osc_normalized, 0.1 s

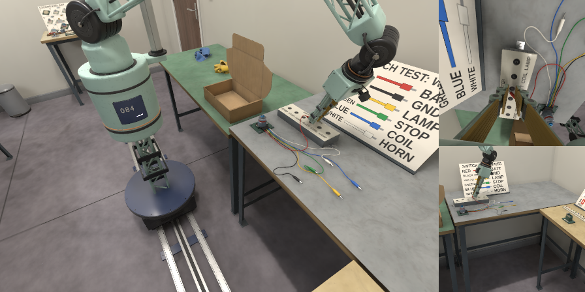R 589 667 75, -39 0 -92, 0 -100 0, 19. Base. Camera 1082 -14 613, -68 31 -67, 47 88 -6

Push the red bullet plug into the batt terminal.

[-0.008, 0.001, 0.006, 0.003, -0.020, 0.000, 0.78, 0.000, 0.000, 0.000]
